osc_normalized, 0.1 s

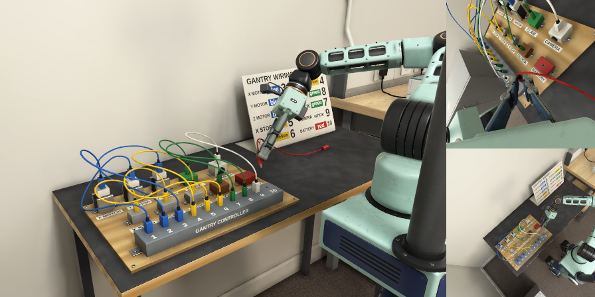R 419 30 117, -9 64 -76, 78 -43 -46, 13. Base. Camera -309 676 514, 76 -53 -37, -58 -82 -1

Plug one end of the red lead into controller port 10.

[-0.066, 0.026, 0.001, 0.003, -0.145, 0.151, 1.00, 0.000, 0.000, 0.000]
